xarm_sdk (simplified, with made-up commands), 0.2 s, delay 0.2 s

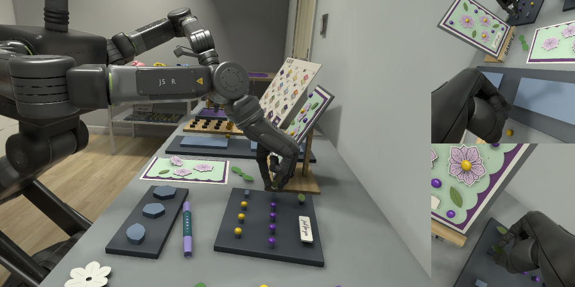R 725 -203 51, 0 0 -100, 100 9 0, 2, tips 15 35 125, 16 59 126, 7 44 67, -10 41 60, -21 40 54. L 503 138 113, 0 -1 -100, -82 57 0, 0, tips 21 -44 80, 18 -46 124, 7 -44 75, -10 -40 66, -22 -39 60. Base. Camera 763 -785 325, -26 91 -32, 96 28 3
right.set_servo_cartesian([724.8, -202.5, 51.3, 179.8, 0.2, 95.3])
right.set_gripper_position(15)
right.move_thumb(15.0, 34.8, 125.2)
right.move_index(15.6, 59.5, 125.7)
right.move_middle(6.7, 43.5, 66.6)
right.move_ring(-9.6, 41.5, 59.5)
right.move_little(-21.4, 40.0, 54.1)
left.set_servo_cartesian([503.0, 137.6, 112.9, -179.7, -0.2, -124.9])
left.set_gripper_position(0)
left.move_thumb(20.7, -44.0, 80.4)
left.move_index(17.7, -45.6, 123.7)
left.move_middle(6.7, -43.6, 74.8)
left.move_ring(-9.9, -39.9, 66.3)
left.move_little(-22.4, -38.6, 59.7)
base.move(0.0, 0.0, 0.0)

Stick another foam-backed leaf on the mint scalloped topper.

right.set_servo_cartesian([725.1, -203.1, 70.4, 179.8, 0.2, 95.3])
right.set_gripper_position(0)
right.move_thumb(15.8, 42.6, 123.2)
right.move_index(16.6, 52.6, 123.7)
right.move_middle(6.6, 43.5, 66.4)
right.move_ring(-9.7, 41.5, 59.3)
right.move_little(-21.1, 40.0, 54.1)
left.set_servo_cartesian([503.0, 137.8, 112.8, -179.7, -0.2, -124.9])
left.move_thumb(20.7, -44.5, 80.5)
left.move_index(17.3, -47.6, 124.3)
left.move_middle(6.7, -43.7, 74.9)
left.move_ring(-9.9, -39.8, 66.3)
left.move_little(-22.4, -38.3, 59.5)
base.move(-0.1, -0.2, 0.0)
